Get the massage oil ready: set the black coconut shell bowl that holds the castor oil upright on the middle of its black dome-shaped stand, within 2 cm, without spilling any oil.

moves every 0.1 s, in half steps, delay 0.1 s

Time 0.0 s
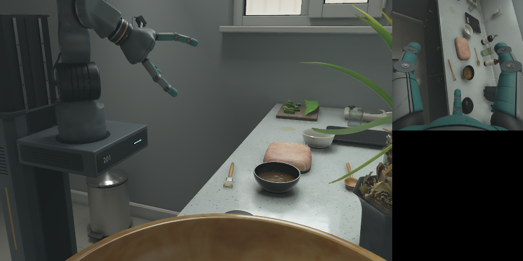C517 R487525474572556540560479423142t500418647i571541647m429541647e416441504

hold
R509502494
R521508486499502502500
R539516476495504505500
R556522467494506508500
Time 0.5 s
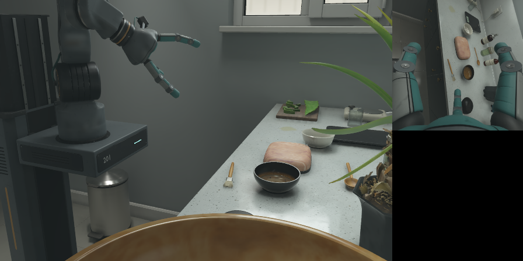C517 R490527472572557539559479422142t500418647i571541647m429541647e418441502

R572528459492508508500
R587532451492512508500
R598538446490512509500
R601542443488514511500
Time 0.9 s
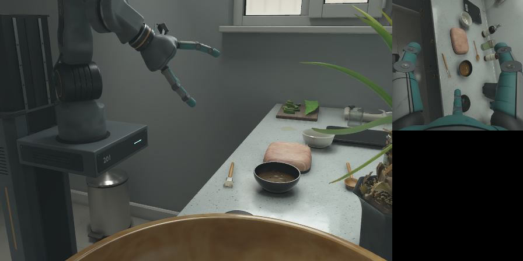C517 R504532464571563532556478420142t500418647i571541647m429541647e425443494

R603546443488512511500
R604548445488514511500
R602550447488514511500
R603552449488514511500
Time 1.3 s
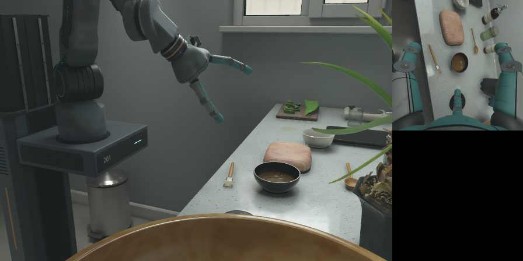C517 R521541454567570523552477418142t500418647i571541647m429541647e438448484

R599556452488512511500
R598562456488512511500
R590562465490512509500
R578560474490512509500
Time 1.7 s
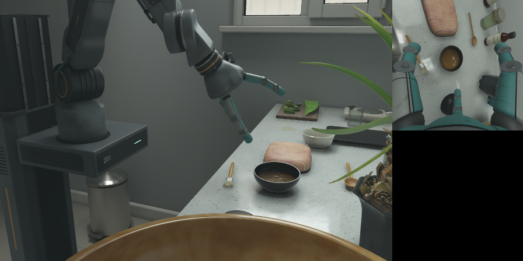C517 R538552445563576515548476416142t500418647i571541647m429541647e452455477

R560554483
R545546491493506504500
R530534496
R516520500
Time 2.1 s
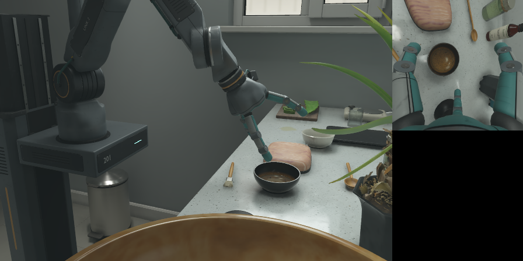C517 R547560443561578509546474415142t500418647i571541647m429541647e461461474

R506510500
hold
hold
hold
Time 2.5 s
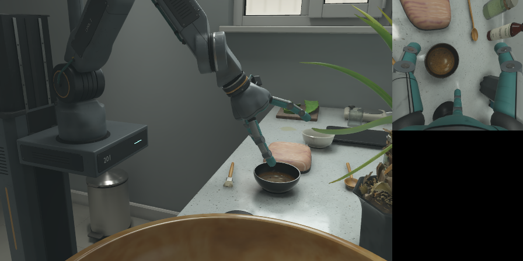C517 R548562443562578508545473415142t500418647i571541647m429541647e462462474

hold
hold
hold
R498496500
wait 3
R504516501
R513534503
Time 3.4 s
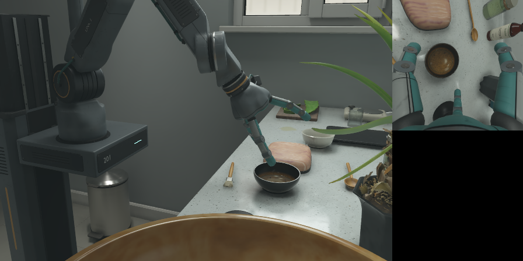C517 R548562443562578508545473415142t500418647i571541647m429541647e462462474

R526556506
R535566508
R535566508500502500500
R531558507
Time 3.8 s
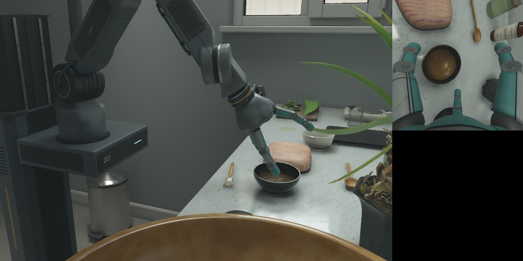C517 R553571444561578509546474415142t500418647i571541647m429541647e469469471

R524540504
R515524502500500500500
R506510500
hold
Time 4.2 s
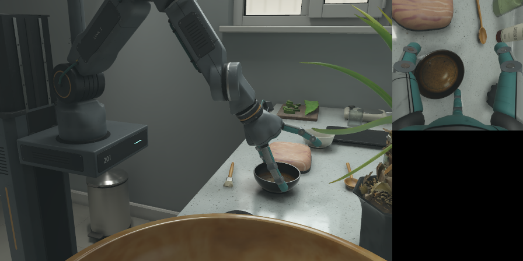C517 R557578445561579508545474415142t500418647i571541647m429541647e473473470

hold
hold
Rt500502500m505497501
Rt500512503m513492504
Rt500512504m514492504
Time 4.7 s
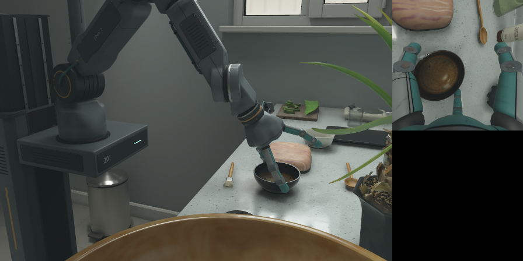C517 R557579445561579508545474415141t500422648i571541647m434538648e473473470

Rt500512503m514492503
Rt500509501m513493502
Rt500507501m514491502
Rt500508501
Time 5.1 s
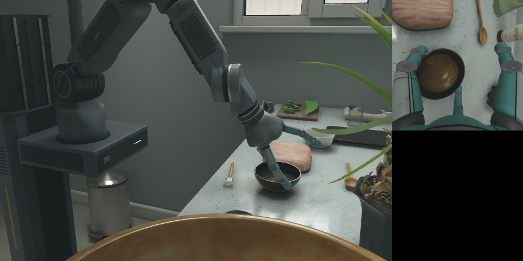C517 R557579445561579508545474415130t500430649i571541647m444536650e473473470

Rt500511501
Rt500513501
Rt500516502
hold
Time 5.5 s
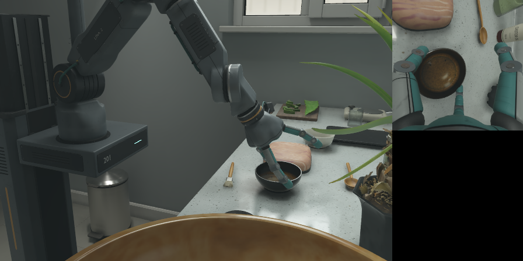C517 R557579445561579508545474415128t500432649i571541647m446538650e473473470

hold
R498488499500502500500
R497478495500504500500
R490464484500506500500
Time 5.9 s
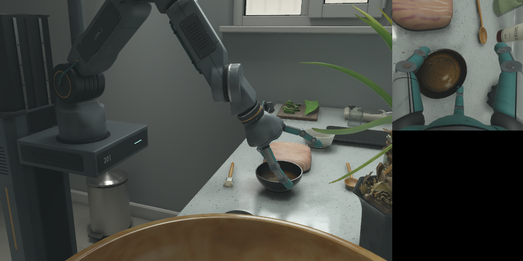C517 R557577444561579508544474414127t500435650i571541647m445539650e473472470

R480454470500508500500
R468450448500512500500
R457452430500516500500
R449458414500518500500
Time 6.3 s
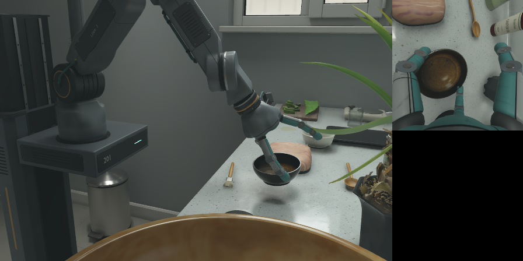C517 R553570437562578504539474412127t500435650i571541647m445539650e467468470

R442464403500520500500
R438472396500520500500
R435478393500520500500
R435486393500520500500
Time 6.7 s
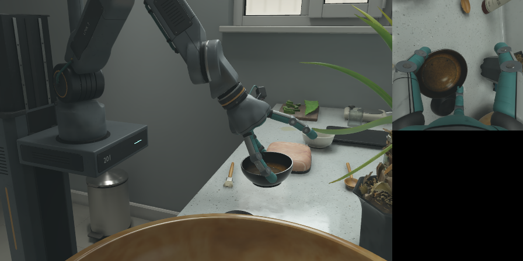C517 R542565419562578497528474408127t500435650i571541647m445539650e460466464

R436490395498520500500
R442496401498520500500
R447500412500518500500
R457504428500514500500
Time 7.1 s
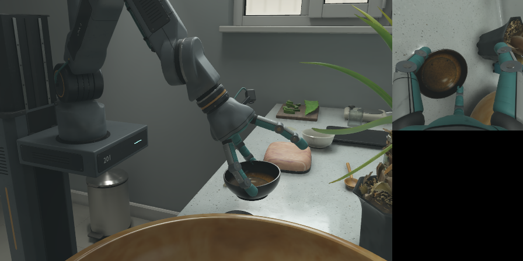C517 R532564402561578490517474405127t500435650i571541647m445539650e455468458

R465506443500512500500
R476506461
R483506473498506500500
hold
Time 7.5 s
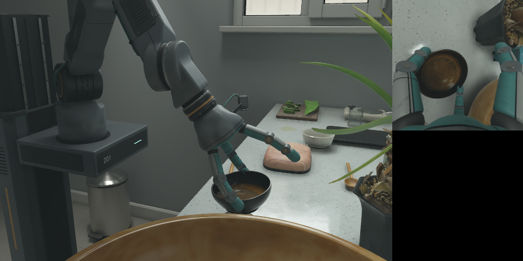C517 R527565393561578486512474404126t500436650i571541647m445539650e453470454

hold
hold
hold
hold
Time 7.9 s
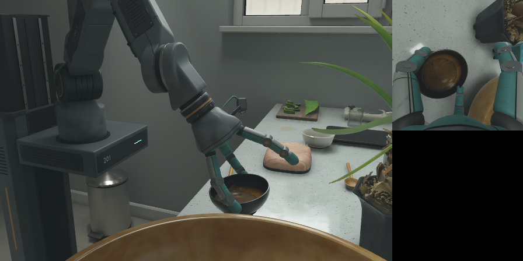C517 R526566392560578485511473404126t500436650i571541647m445539650e453470454

hold
R500498502
hold
hold
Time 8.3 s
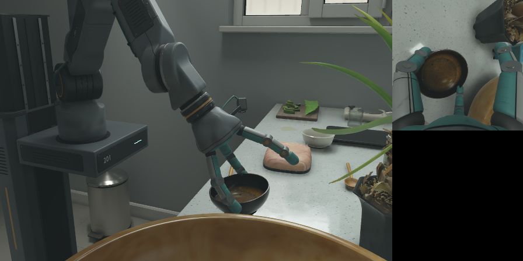C517 R527566393560578485511473404126t500436650i571541647m445539650e453470454

R499500502501500504500
R499502504501500506500
R501506504501500510500
R505510503501500512500
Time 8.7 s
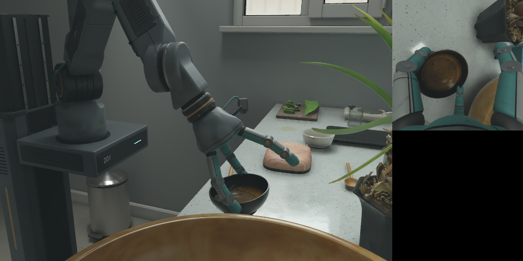C517 R527566393558580486512474404126t500436650i571541647m445539650e453470454

R507514502502500514500
R506516500502500514500
R504516501501500510500
R502516501500500506500
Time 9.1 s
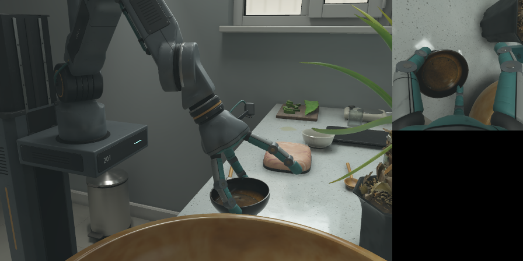C517 R528570393552585487514476404126t500436650i571541647m445539650e456472454

R500514502
R498510500
R498506500
hold
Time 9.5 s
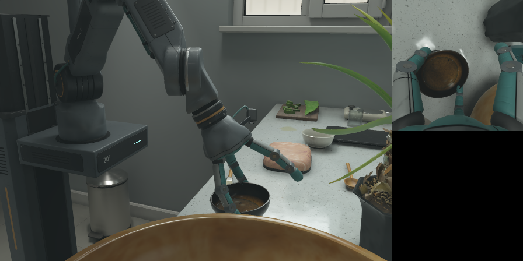C517 R528572393551585486514476404126t500436650i571541647m445539650e457473453

hold
hold
Rt500499502m496502501
Rt500486497m489506497
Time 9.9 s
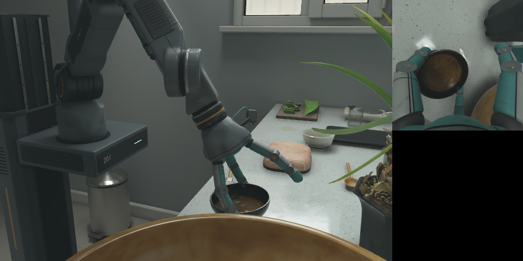C517 R528572393551585486514476404128t500435651i571541647m444540650e457473453

Rt500479494m480511492
Rt500473489m480511490
Rt500483492m481508490
Rt500488494m486504492
